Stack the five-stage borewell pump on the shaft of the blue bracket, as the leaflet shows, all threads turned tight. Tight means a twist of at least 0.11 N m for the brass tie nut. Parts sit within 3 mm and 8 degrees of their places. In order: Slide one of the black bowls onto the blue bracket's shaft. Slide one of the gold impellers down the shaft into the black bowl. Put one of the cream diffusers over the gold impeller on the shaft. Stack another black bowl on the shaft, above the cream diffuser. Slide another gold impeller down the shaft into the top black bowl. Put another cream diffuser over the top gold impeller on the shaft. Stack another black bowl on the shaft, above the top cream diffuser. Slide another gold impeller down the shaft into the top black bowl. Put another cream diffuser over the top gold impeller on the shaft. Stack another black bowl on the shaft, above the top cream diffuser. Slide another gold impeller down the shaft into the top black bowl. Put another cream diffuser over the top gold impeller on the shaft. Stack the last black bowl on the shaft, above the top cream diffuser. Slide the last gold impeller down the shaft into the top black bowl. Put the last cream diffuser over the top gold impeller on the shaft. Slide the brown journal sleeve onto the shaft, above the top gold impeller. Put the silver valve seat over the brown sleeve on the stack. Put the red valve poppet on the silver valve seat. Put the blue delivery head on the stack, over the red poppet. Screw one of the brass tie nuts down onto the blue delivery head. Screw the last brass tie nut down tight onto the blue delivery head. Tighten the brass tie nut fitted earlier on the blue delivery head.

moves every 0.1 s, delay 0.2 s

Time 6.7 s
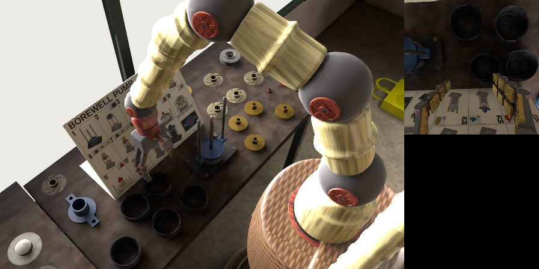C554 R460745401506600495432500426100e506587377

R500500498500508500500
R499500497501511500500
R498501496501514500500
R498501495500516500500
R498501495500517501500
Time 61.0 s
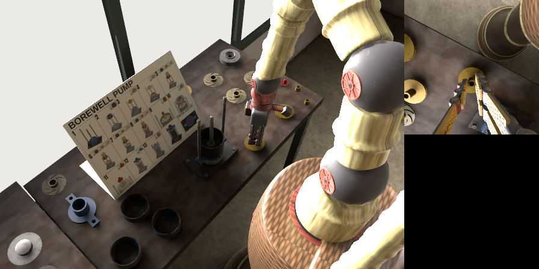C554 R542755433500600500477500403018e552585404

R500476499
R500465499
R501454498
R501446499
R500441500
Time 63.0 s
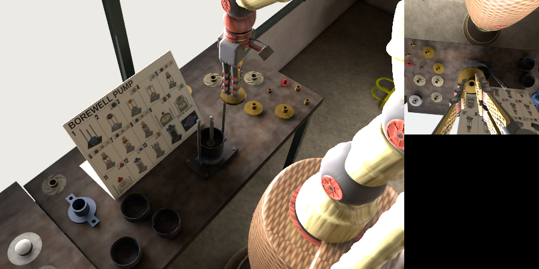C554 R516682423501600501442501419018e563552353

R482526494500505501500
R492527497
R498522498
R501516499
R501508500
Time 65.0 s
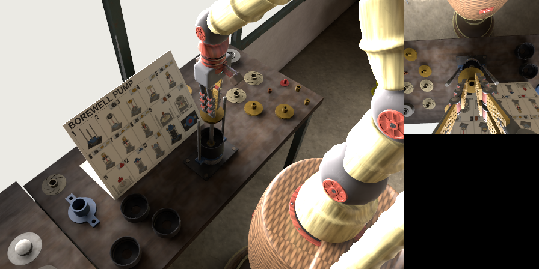C554 R503697420500600500432500427018e553556363

R501522499
R501526499
R501535499500500501500
R501540500
R500541500
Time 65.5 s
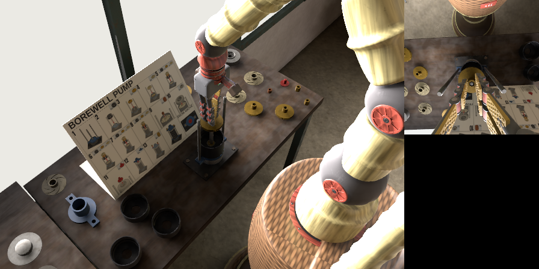C554 R503709420500600499432500427018e547560369

R500537500
R500530499
R500523499
R500515500
R500509500
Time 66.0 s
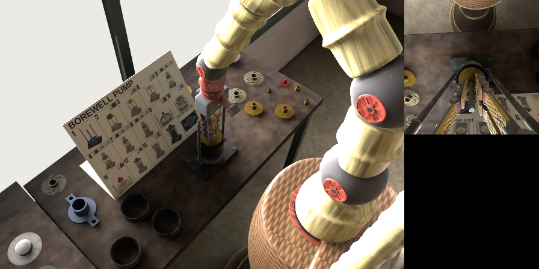C554 R503729420500600499432499427018e538569380

hold
hold
hold
R500499499500500500511
hold
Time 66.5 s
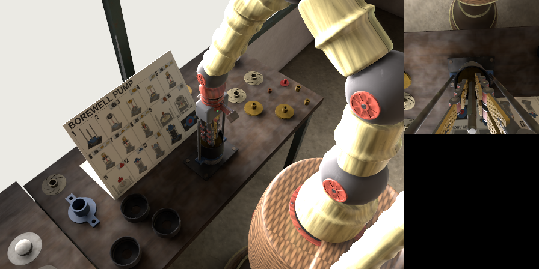C554 R503734420500600499432500427018e536572383

hold
hold
hold
hold
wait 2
R501495500
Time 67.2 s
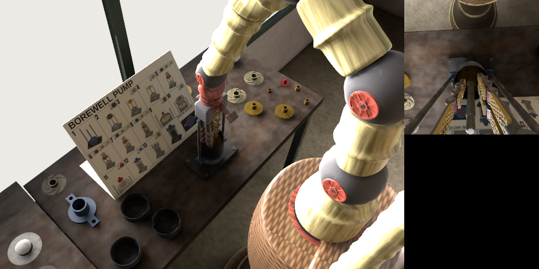C554 R503734420500600499432500427029e536572383

R501488500
R501476500
R501464499
R501454500
R501446499
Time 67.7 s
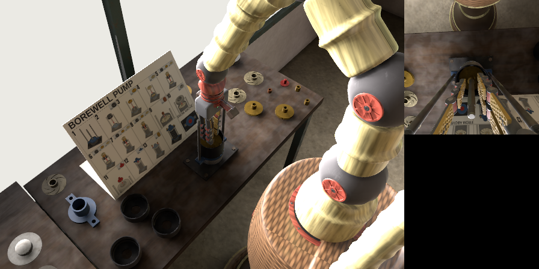C554 R503728420500600499432500427029e538570380

R500441500
R500440500
R502445502
R503451506
R507460514
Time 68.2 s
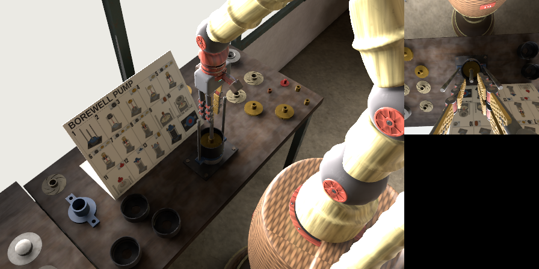C554 R503701420499600500432500427029e550558366

R510468526
R514477534
R516485538
R516495538
R515508535
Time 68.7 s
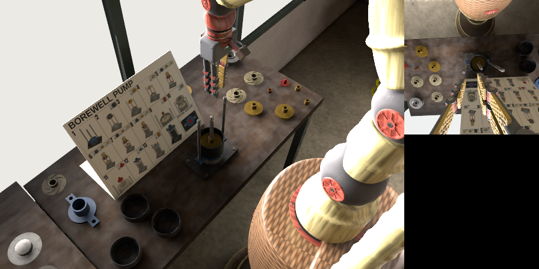C554 R507684431499600499432499427029e557554361

R514521534
R515534535
R515541536
R515544536
R515544535502500500500
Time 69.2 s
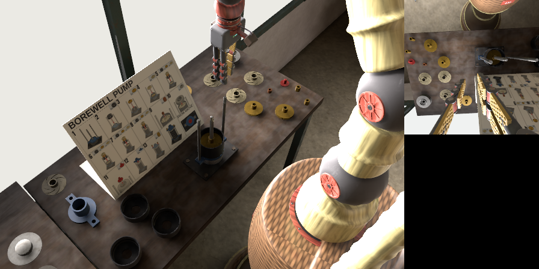C554 R514693449500600498432498427029e553558375

R516545535
R515544535
R514544535
R514544534
R514544534
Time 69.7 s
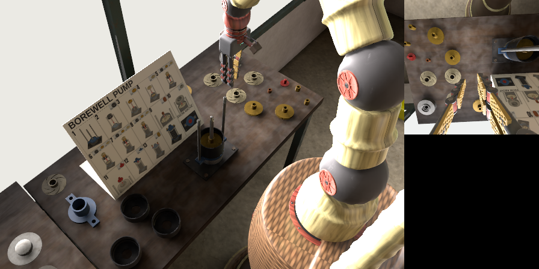C554 R521716468500600499432499427029e549571397

R513541532
R512537529
R510531524
R507526518
R504520511
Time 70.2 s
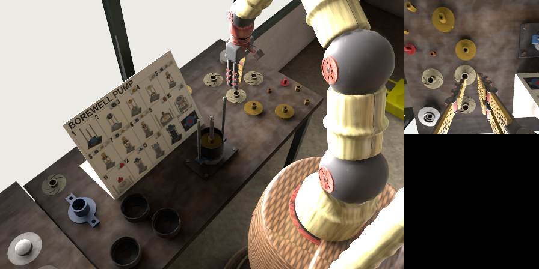C554 R528737485500600499432499427029e549588416

R502514505
R501508501
hold
hold
hold
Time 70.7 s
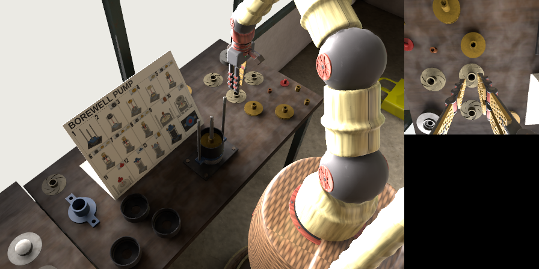C554 R529746489500600499432500427029e549597423

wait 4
R500498498
hold
hold
R500498499
hold
R500499499500500500513
R500503499
R500507499
R500511499
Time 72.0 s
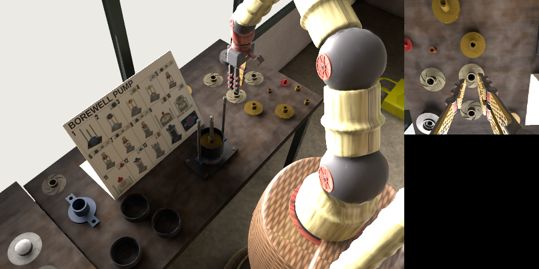C554 R529746489500600500432500427029e549597423

R500513500
R500514499501500501500
R501513499
R501510499
R501508498
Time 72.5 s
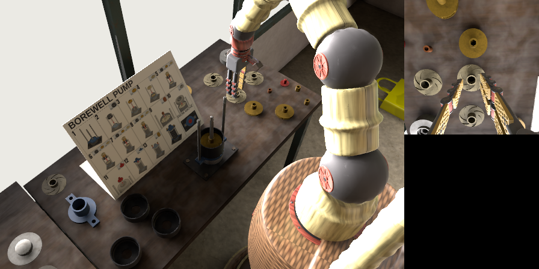C554 R529753489499600500432500427042e548601426

R500504498
hold
hold
hold
hold
